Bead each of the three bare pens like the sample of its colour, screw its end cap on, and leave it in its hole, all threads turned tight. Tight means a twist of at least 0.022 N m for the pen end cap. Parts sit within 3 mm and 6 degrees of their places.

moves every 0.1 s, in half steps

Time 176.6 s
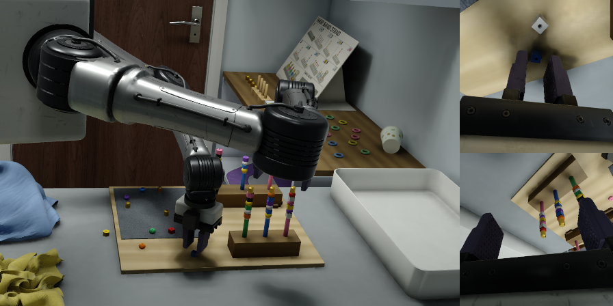C523 R543645567500600500407500537094e533590486 L501696575500600500592500460024e472630649

L500528500
L502518500
hold
L500502500
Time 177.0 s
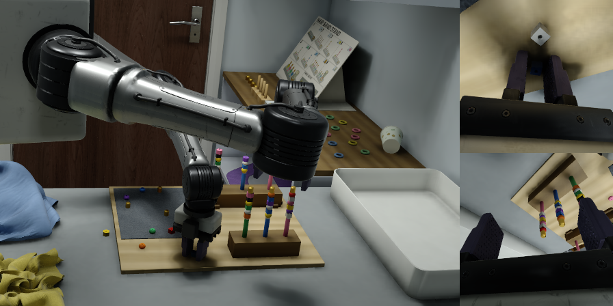C523 R543645567500600500407500537094e533590486 L501701575500600500592500460024e471632648

hold
L500500500500498500484
hold
L500500502500500500500
hold
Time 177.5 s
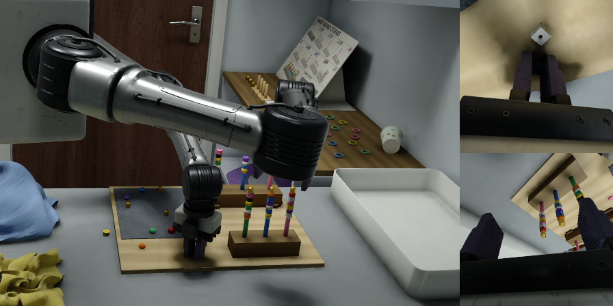C523 R543645567500600500407500537094e533590486 L501701575500600500592500461014e471632648

L500500500
hold
hold
hold
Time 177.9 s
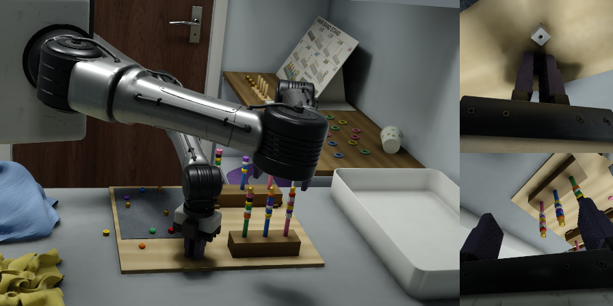C523 R543645567500600500407500537094e533590486 L501701575500600500592500461012e471632648

L502480507500498500500
L506458516500496500500e509472521
L517440541500488500500
L525432566500480500500
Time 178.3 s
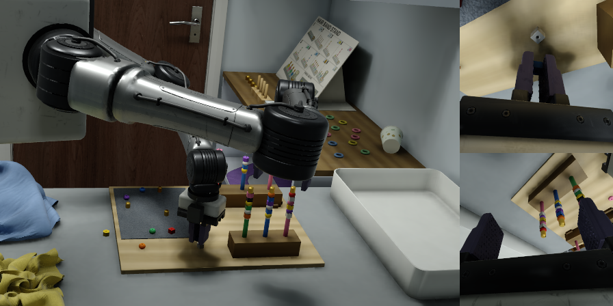C523 R543645567500600500407500537094e533590486 L504691581500600500594500467012e473627653

L529432581500478500500
L531434584500478502500
L533436582500476502500
L533438582500476500500
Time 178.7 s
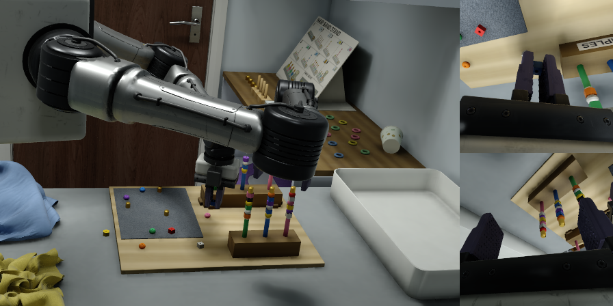C523 R543645567500600500407500537094e533590486 L510678597500600499598500481012e470619667

L533438584502476500500
L530436586502476500500
L531438584500478500500
L532442586500478500500
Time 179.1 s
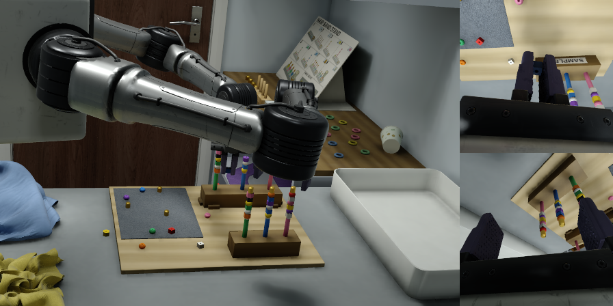C523 R543645567500600500407500537094e533590486 L518663617500600500600500501012e466610678

L535452591500476500500
L538466598500476500500
L538482598500478500500e480476530
L535494593500480500500
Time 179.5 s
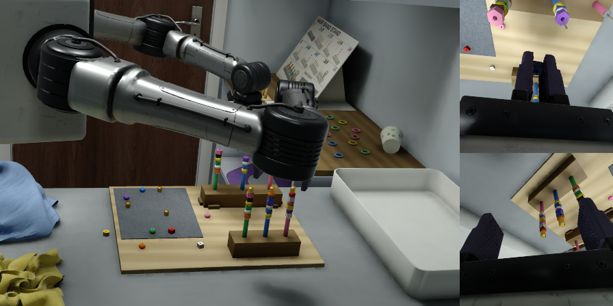C523 R543645567500600500407500537094e533590486 L526657638500600499598500518012e461604686

L526500570502486500500
L516500543
L510502519500498498500
L504502507
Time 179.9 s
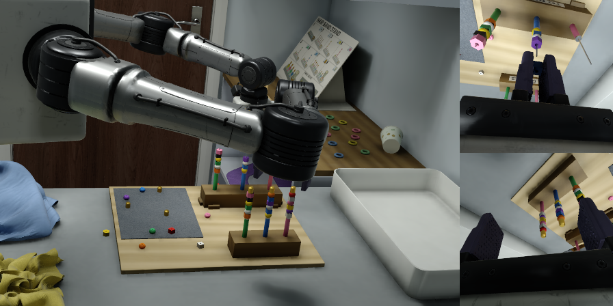C523 R543645567500600500407500537094e533590486 L529657646500600500597500523012e459603688

hold
L500500500
L500500500
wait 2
L500508500
L500518500
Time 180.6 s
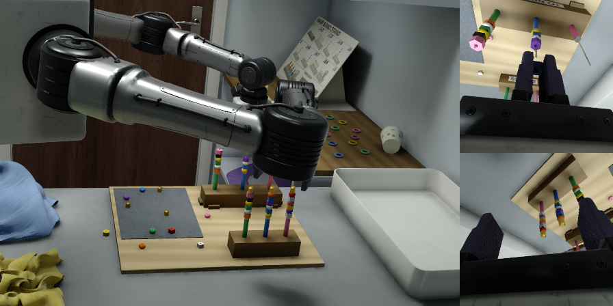C523 R543645567500600500407500537094e533590486 L529658646500600500597500523012e459604688

L498520500
L500518500
L500522500
L500526500
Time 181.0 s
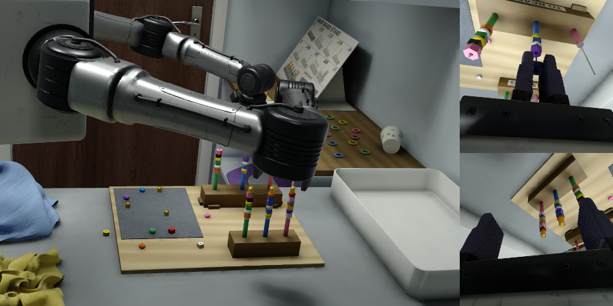C523 R543645567500600500407500537094e533590486 L529662646500600500597500523012e459606688

L500528500
L500524500
L500514500
hold
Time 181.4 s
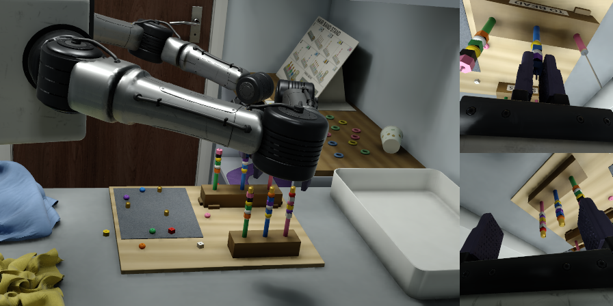C523 R543645567500600500407500537094e533590486 L529667646500600500597500523012e459608687

hold
hold
L500500500500500500516
hold
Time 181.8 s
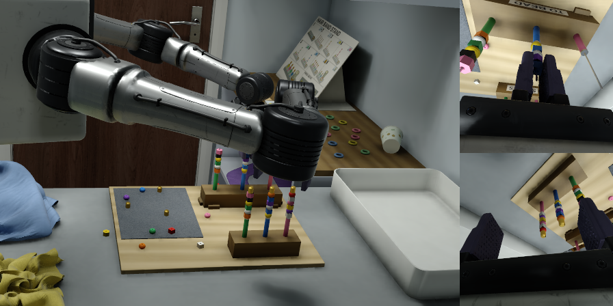C523 R543645567500600500407500537094e533590486 L529667646500600500597500523012e459608687

hold
hold
hold
hold
L500496500
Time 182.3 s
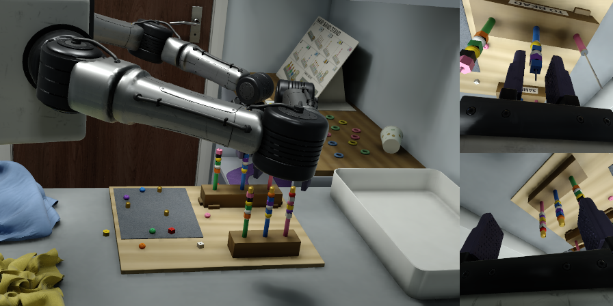C523 R543645567500600500407500537094e533590486 L529667646500600500597500523028e459608687

L500478500
L500458500
L497440495500504500500
L489434487500508500500
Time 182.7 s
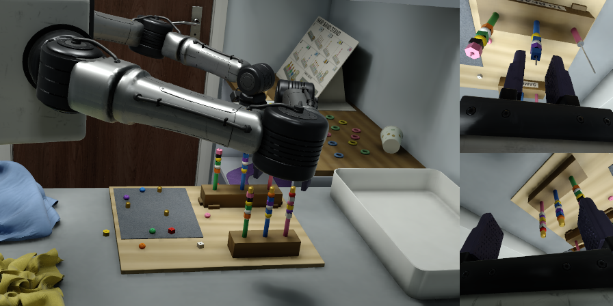C523 R543645567500600500407500537094e533590486 L529659646500600500598500522028e459605688

L468458461500510502500e498478508
L448488436500512502500e497490505
L435516422500512500500e499512498
L433532422500512500500
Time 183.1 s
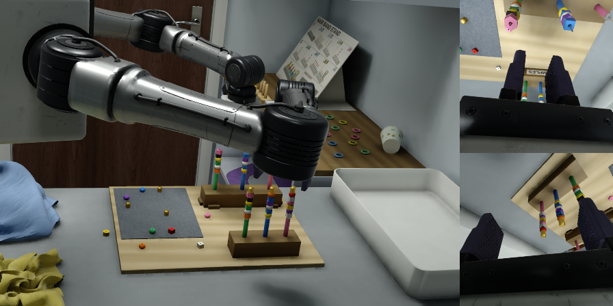C523 R543645567500600500407500537094e533590486 L519654634500600500599500514028e458603689

L435542422500512502500
L439546423500512502500
L439548423500514500500
L438548425500514500500
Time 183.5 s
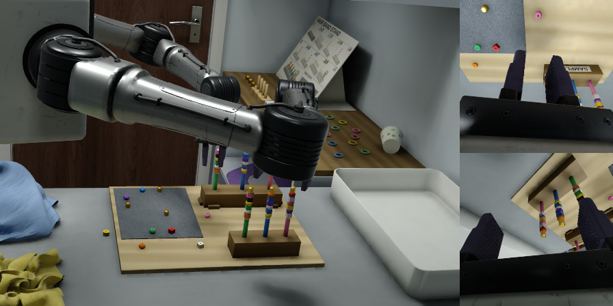C523 R543645567500600500407500537094e533590486 L505664618500600500600500504028e459611685

L438546425500512500500
L438548425500512500500
L436548424498514500500
L436546424498514501500e515540456
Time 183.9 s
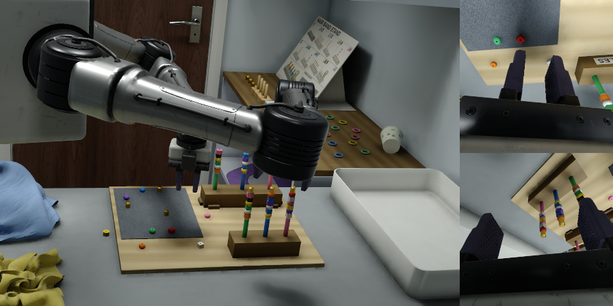C523 R543645567500600500407500537094e533590486 L492674602500600500600500494028e462620678

L438546425500512502500
L440546425500512500500
L440546427500512500500
L443542432500512500500
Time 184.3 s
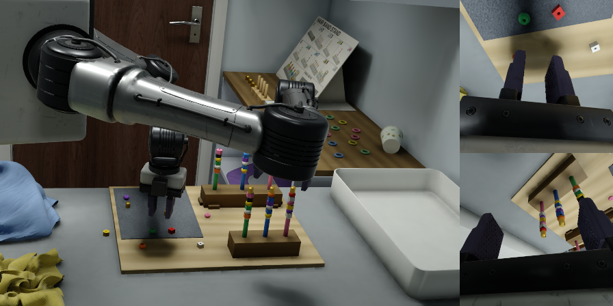C523 R543645567500600500407500537094e533590486 L478684586500600500599500485028e464630666

L459530451
L475518469
L487510486
L495506495
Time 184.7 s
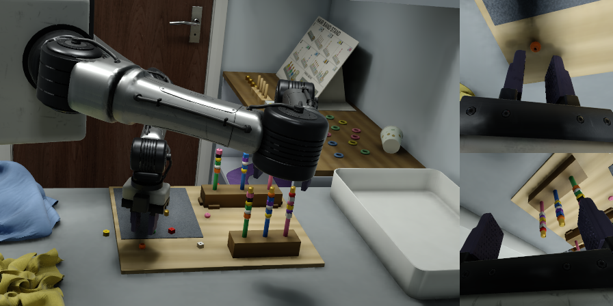C523 R543645567500600500407500537094e533590486 L472689578500600500598500482028e464635659

hold
hold
hold
L500520500
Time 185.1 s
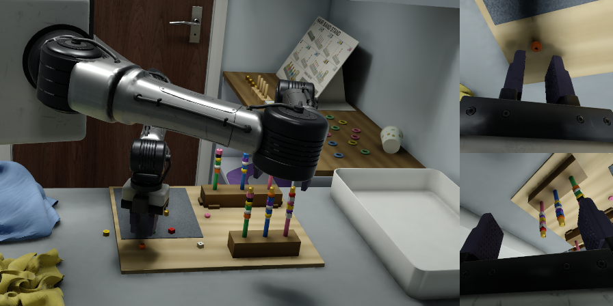C523 R543645567500600500407500537094e533590486 L472689578500600500598500482028e464635659

L500542500
L498548500
L498540500
L500526500
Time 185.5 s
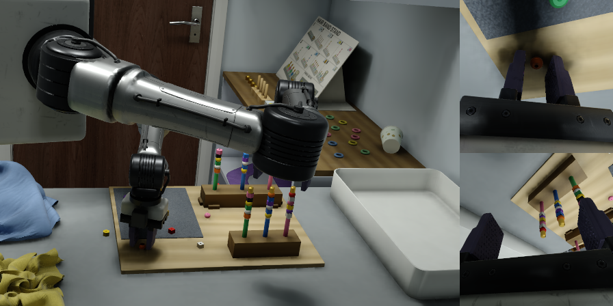C523 R543645567500600500407500537094e533590486 L471699578500600500598500482028e462639658

L500516500
L500508500
hold
hold
L502500500500502500481
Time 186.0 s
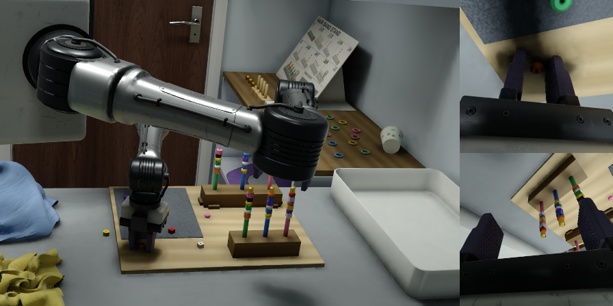C523 R543645567500600500407500537094e533590486 L471701578500600500598500482028e461640658

hold
L500500500500500500500
hold
hold
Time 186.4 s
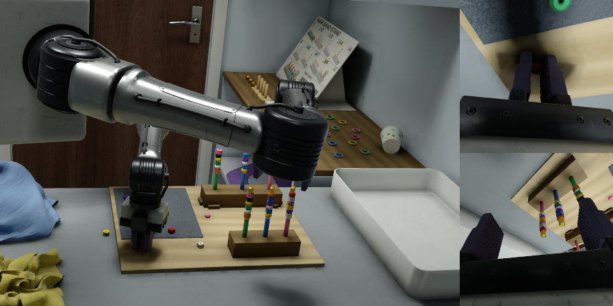C523 R543645567500600500407500537094e533590486 L471701578500600500598500482015e461640658

hold
hold
L500500500500500500504
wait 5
L505480505
L511460513500496500500
L532448537500490500500
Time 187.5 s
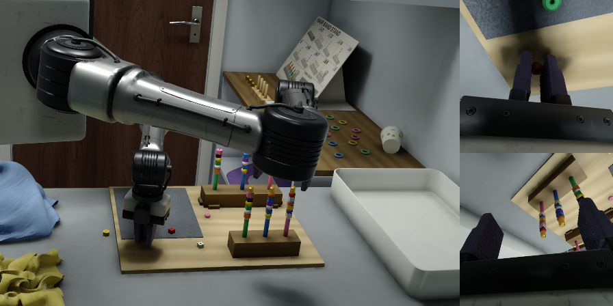C523 R543645567500600500407500537094e533590486 L473695580500600500599500484015e462638659

L549446560500484500500
L558446574500480500500
L560448575500480500500
L562450575500480500500
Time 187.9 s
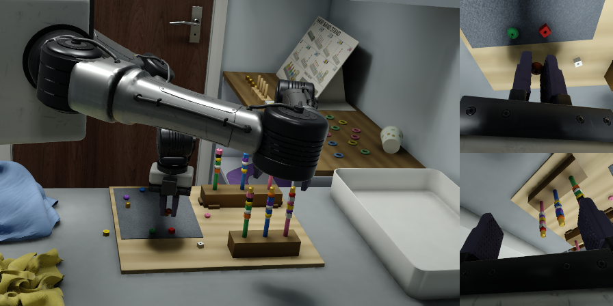C523 R543645567500600500407500537094e533590486 L486683595500600500600500498015e461628671

L562452575502480500500e492450548
L562452575502480500500e493450544
L562452573500480500500
L562452573500480500500
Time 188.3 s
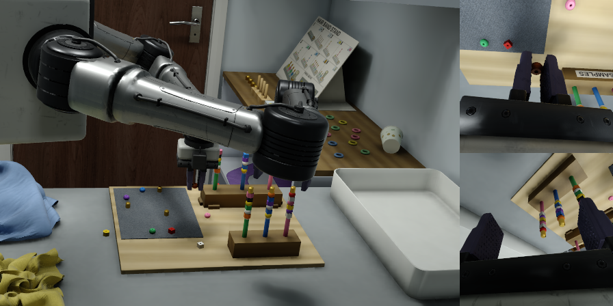C523 R543645567500600500407500537094e533590486 L499673611500600500599500513015e460618681

L562452575500480500500
L562452575500480500500
L562452575500480500500
L562454575500480500500
